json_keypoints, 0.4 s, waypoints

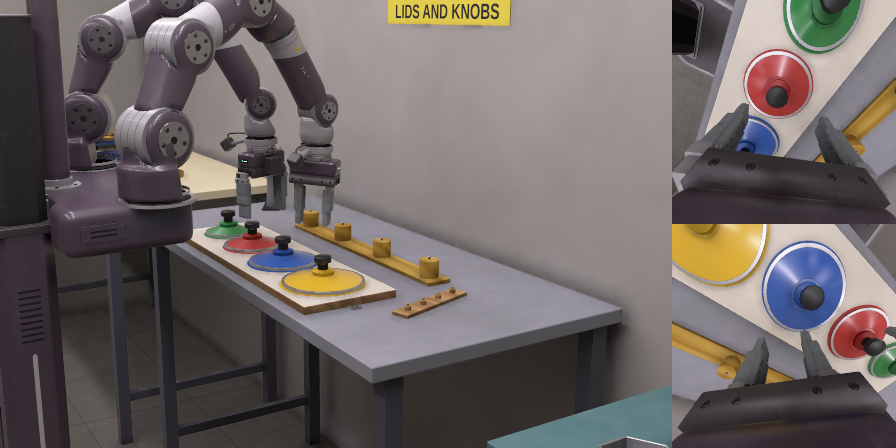R 428 -87 99, -4 5 -100, -68 73 6, 46. L 385 50 100, 0 0 -100, 96 29 0, 94. Base. Camera -468 -1598 512, 52 82 -24, 85 -53 -1
{"right": {"points": [432.0, -93.0, 218.8, 450.3, -111.2, 97.1, 405.2, -62.9, 101.1]}, "left": {"points": [384.4, 49.6, 219.7, 439.2, 66.2, 99.7, 330.1, 33.0, 99.6]}, "base": [0.0, 0.0, 0.000]}

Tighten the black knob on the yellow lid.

{"right": {"points": [380.2, -218.2, 221.6, 397.9, -243.7, 101.1, 360.0, -189.5, 102.2]}, "left": {"points": [429.2, -57.7, 219.6, 477.6, -27.2, 99.7, 380.5, -86.9, 99.5]}, "base": [0.1, 0.1, 0.000]}
